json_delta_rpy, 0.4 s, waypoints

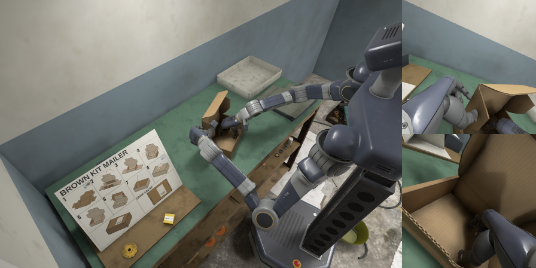R 540 7 847, 0 0 -100, 94 35 0, 37, tips 14 11 124, 15 82 125, 6 43 73, -10 41 65, -22 39 58. L 590 159 1005, 12 -84 -52, -99 -15 1, 15, tips 16 -24 123, 16 -64 124, 7 -44 70, -9 -40 63, -22 -40 57. Base. Camera 159 822 1840, 38 -56 -74, -83 -55 -1

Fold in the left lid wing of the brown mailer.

{"right": {"position": {"x": -1.6, "y": -1.6, "z": -12.1}, "rotation": {"roll": -0.3, "pitch": 0.2, "yaw": -0.1}, "thumb": {"thumb_x": 0.7, "thumb_y": 1.3, "thumb_z": 0.5}, "index": {"index_x": 0.2, "index_y": -0.2, "index_z": 0.5}, "middle": {"middle_x": 0.0, "middle_y": 0.0, "middle_z": 0.1}, "ring": {"ring_x": -0.1, "ring_y": 0.2, "ring_z": -0.7}, "little": {"little_x": 0.2, "little_y": -0.1, "little_z": -0.1}}, "left": {"position": {"x": 1.4, "y": 6.5, "z": 2.3}, "rotation": {"roll": 0.0, "pitch": 0.1, "yaw": -0.1}, "grip": 0.15, "thumb": {"thumb_x": 0.0, "thumb_y": -0.2, "thumb_z": 1.2}, "index": {"index_x": -0.1, "index_y": -2.3, "index_z": 1.2}, "middle": {"middle_x": 0.0, "middle_y": 0.0, "middle_z": 2.0}, "ring": {"ring_x": 0.0, "ring_y": 0.0, "ring_z": 2.0}, "little": {"little_x": 0.0, "little_y": 0.0, "little_z": 2.0}}}
